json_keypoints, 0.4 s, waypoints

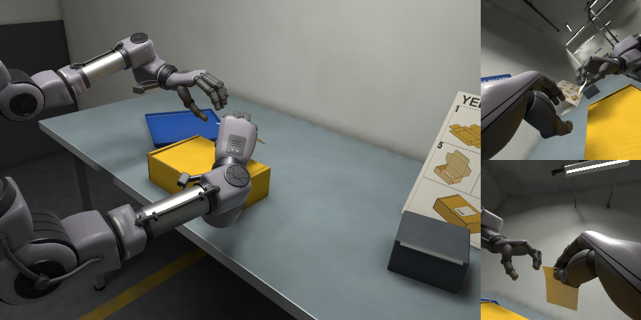R 590 1 978, 60 77 -22, 28 5 96, 0, tips 15 40 124, 21 51 125, 5 51 125, -12 57 121, -29 51 109. L 620 121 972, 28 -64 -72, -27 66 -70, 42, tips 15 -18 124, 23 -76 125, 5 -76 125, -13 -76 122, -34 -76 110. Base. Camera 113 -639 1317, 55 69 -47, 79 -61 4
{"right": {"points": [517.9, -91.6, 1004.7, 586.8, 0.4, 968.8, 592.4, 1.5, 987.9], "thumb": [14.9, 39.6, 123.8], "index": [20.8, 51.1, 124.6], "middle": [5.0, 50.7, 125.5], "ring": [-11.7, 57.2, 121.1], "little": [-29.0, 51.3, 109.3]}, "left": {"points": [585.5, 197.4, 1057.6, 611.2, 141.6, 950.0, 628.0, 100.4, 993.3], "thumb": [14.9, -18.4, 124.2], "index": [23.1, -75.6, 125.4], "middle": [5.0, -75.5, 125.3], "ring": [-13.3, -75.8, 121.8], "little": [-34.1, -75.7, 109.6]}, "base": [0.0, 0.0, 0.000]}

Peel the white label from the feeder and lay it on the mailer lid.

{"right": {"points": [518.6, -92.3, 1005.0, 587.6, -0.3, 969.2, 593.2, 0.8, 988.3], "thumb": [15.0, 46.1, 121.7], "index": [20.8, 46.1, 122.7], "middle": [5.0, 47.1, 123.8], "ring": [-11.9, 57.0, 121.0], "little": [-29.3, 51.8, 109.3]}, "left": {"points": [586.1, 196.7, 1057.9, 612.0, 140.7, 950.4, 628.7, 99.7, 993.6], "thumb": [15.0, -18.3, 124.2], "index": [23.0, -75.8, 125.2], "middle": [5.0, -75.3, 125.0], "ring": [-13.7, -75.6, 121.8], "little": [-34.2, -75.5, 109.6]}, "base": [-50.7, 55.6, -0.031]}
